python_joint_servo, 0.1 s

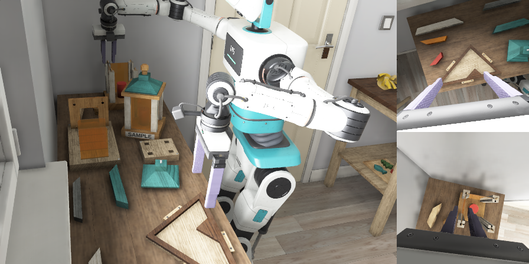R joints 104 47 -102 64 -96 94 95, 573 -456 219, 4 -26 -97, -98 -18 1, 30. L joints 49 97 -37 108 98 -97 15, 344 499 235, 6 0 -100, 2 -100 0, 128. Torso joints 379. Base. Camera 553 1229 816, -21 -84 -49, -98 20 8
right.servo_j([1.808, 0.823, -1.773, 1.124, -1.677, 1.648, 1.662])
right.gripper.move(0.030)
left.servo_j([0.861, 1.702, -0.640, 1.887, 1.710, -1.700, 0.263])
left.gripper.move(0.128)
torso.move(0.379)
base.move(0.000, 0.000, 0.000)

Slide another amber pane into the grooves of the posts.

right.servo_j([1.842, 0.780, -1.769, 1.175, -1.655, 1.664, 1.629])
